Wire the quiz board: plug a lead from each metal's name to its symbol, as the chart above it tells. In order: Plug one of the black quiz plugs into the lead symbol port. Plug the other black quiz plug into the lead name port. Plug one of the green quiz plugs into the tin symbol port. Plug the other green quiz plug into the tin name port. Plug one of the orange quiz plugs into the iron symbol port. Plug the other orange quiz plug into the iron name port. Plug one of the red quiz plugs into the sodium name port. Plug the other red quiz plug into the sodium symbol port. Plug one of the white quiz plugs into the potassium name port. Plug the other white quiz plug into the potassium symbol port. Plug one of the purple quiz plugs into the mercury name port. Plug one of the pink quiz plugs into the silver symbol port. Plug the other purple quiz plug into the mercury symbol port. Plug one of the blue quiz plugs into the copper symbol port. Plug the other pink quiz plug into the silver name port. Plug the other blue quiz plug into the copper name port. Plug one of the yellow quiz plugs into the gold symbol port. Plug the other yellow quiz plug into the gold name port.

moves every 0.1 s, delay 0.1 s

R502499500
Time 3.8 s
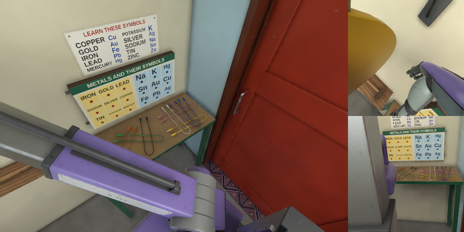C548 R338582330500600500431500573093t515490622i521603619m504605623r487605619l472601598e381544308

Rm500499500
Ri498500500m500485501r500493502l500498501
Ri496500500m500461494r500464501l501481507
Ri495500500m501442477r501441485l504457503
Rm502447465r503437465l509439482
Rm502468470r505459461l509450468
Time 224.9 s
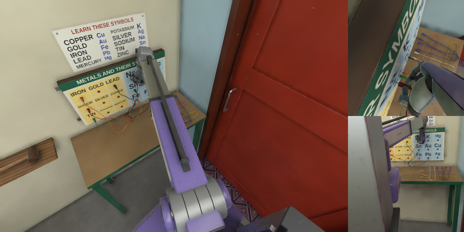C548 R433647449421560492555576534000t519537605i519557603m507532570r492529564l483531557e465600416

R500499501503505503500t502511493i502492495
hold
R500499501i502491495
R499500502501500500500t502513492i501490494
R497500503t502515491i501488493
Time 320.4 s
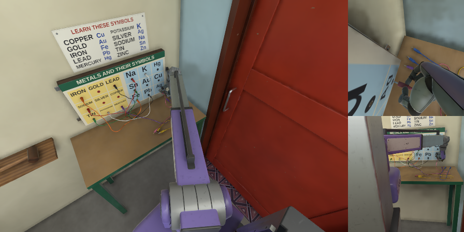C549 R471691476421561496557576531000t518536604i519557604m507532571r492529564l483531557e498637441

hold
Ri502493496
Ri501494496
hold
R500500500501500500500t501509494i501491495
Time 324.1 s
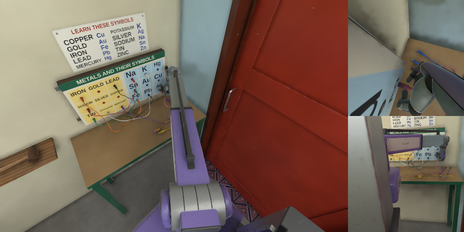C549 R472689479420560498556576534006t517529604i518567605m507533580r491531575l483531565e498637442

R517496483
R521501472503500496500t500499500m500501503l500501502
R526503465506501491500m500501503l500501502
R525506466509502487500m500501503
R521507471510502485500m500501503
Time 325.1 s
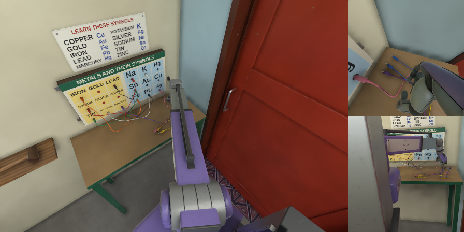C548 R490696459447583518579541546010t517527604i518568605m506536587r491532579l482532570e497640409

R505511495511502483500
R501511499511501483500
R499511502511501484500
R495512506510501485500
R493511510508501488500
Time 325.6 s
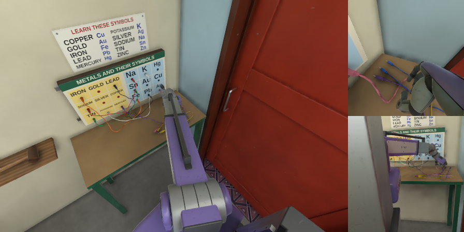C548 R491701459471590533587510549010t517527604i518568605m506536587r491532579l482532570e487650402

R491509513505501492500
R491507513503501496500
R493504508
R497502503
hold
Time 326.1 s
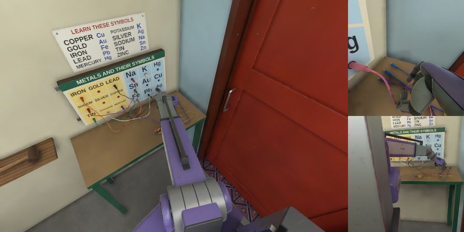C548 R488705464478590538588502548010t517527604i518568605m506536587r491532579l482532570e481655405

hold
hold
R499503508500500501500t500501500i500499500
R498507517499500502500t500504499i500497499m500500499r500499498l500500499
R497509523498500502500t500501500i500499500m500501500r500500499l500500501
R496509523498500502500t500502499i500498499l500500501
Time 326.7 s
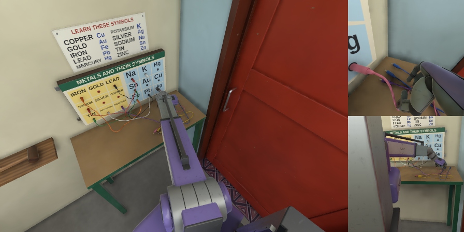C548 R488707470476590537588504548007t517530604i518567605m506536586r491531578l482532570e481657411

R496509523499500502500t501504498i501495498m500499497r500499497l501499498
R496510523499500502500t500499500i500499500m500500501r500500499l500500501
R493511521i500501501m500500501r499500500
R491513517500499501500r500500501l500501502
R491514511t500499501
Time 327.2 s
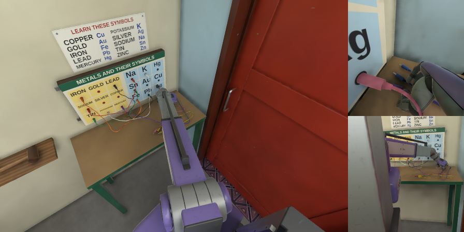C549 R485713480474590535587507548007t517529603i518566605m506536587r491531578l481532570e480661422

R495513506
R498510502
R500508501
Rt500502500i500499501
Rt500505500i500497501
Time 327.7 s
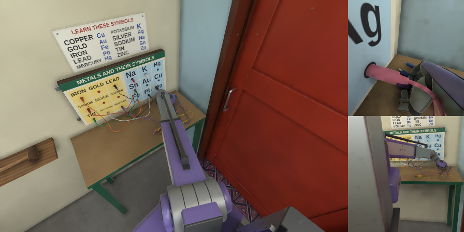C548 R486718486474590536587506549006t518529604i519564603m506536587r492531578l482532571e481667428

hold
Rt500504500i500497502
Rt500503500i500497501
Rt499503500i500497501
Rt499500500i499500501
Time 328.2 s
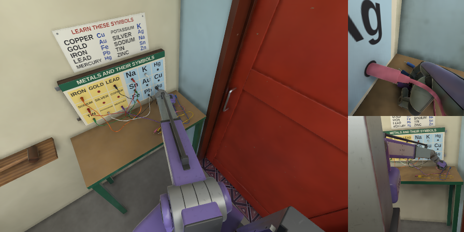C548 R486719486474590536587506549000t518534604i519558603m506536587r492531578l482532571e481667428

Rt500503499i501497499m500500499r500500498l501500499
R500505500t500507497i501494497m500498496r500499496l501499496
Rt500509496i501492496l502499496
Rt500509496m500498496r500499496l502499496
Ri502492496m500498496r500499496l502500496
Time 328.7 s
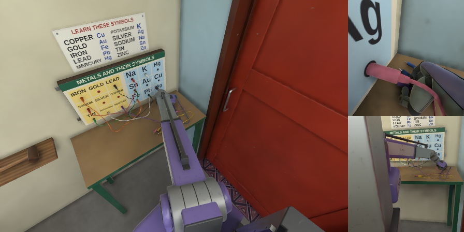C548 R486719486473590535587507549000t519536603i519557603m506534583r492530575l483531566e481667428

Rm500498496r500499496l501499496
Ri502491496m500499496r500499496l501499496
Rm500499496r500499496l501499496
Ri500491495m500499496r500499496
Rt499509495m500499496r500499496l500500497
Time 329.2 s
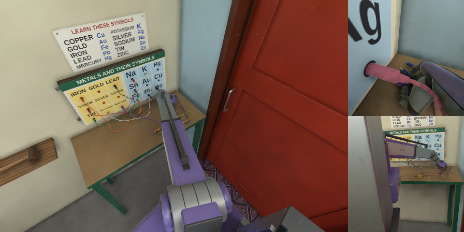C548 R486719486473590535587507549000t519536604i521557603m506532577r492529570l484530560e481667428

Rm501499496r500499496
hold
Rm500500497r500500496l500501499
hold
R501503501
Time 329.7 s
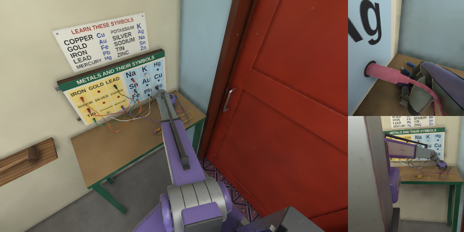C548 R486719486473590535587507549000t519537604i520557603m507532572r492528566l483531557e482667428

R501500501m500501498r500500497
R501497500
R501494499
R503490495
R507486490
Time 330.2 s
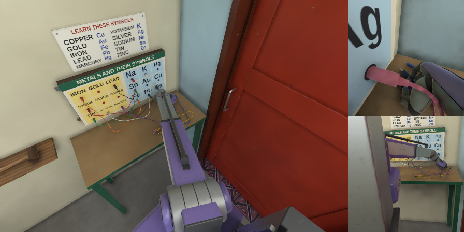C549 R484715481473590535587507549000t518537604i520557603m507533570r492528565l483531557e479663423

R510486486500501500500
R510489486
R511491484500501500500
R514489480500501500500
R516486477500502501500
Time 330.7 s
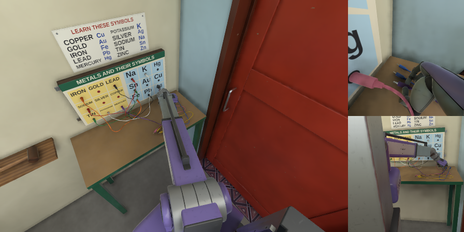C549 R489710474474590536588507548000t518537604i520557603m507533570r492528565l483531557e483658416

R516484476499503502500
R515482476497505504500
R513480477495505505500
R511477479493506507500
R508476482492505508500
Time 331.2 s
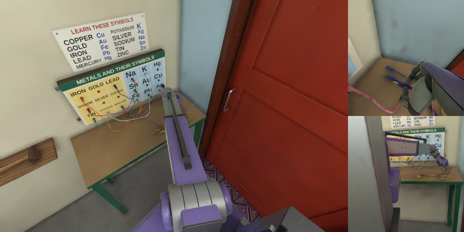C548 R495701463470589533590515540000t518537604i520557603m507533570r492528565l483531557e489648408

R506474484492505509500
R504473486492504510500
R502471488492503511500
R501470490491502511500
R499470491492501511500
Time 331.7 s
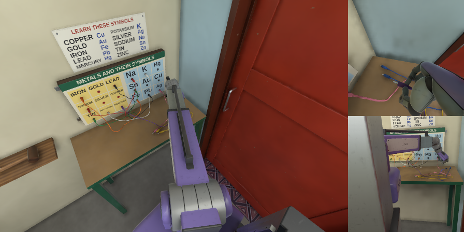C548 R496688456457587524588535531000t518537604i520557603m507533570r492528565l483531557e496633407

R498469493492501512500
R498468494493500512500
R497468495493499512500
R496469495493497512500
R495469497493497512500
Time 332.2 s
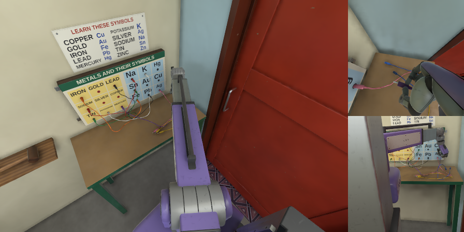C548 R494673453441579514579555526000t518537604i520557603m507533570r492528565l483531557e503619410

R495470498494496512500
R494471500494496512500
R494472502494495512500
R492473505494494511500
R489474508495494510500
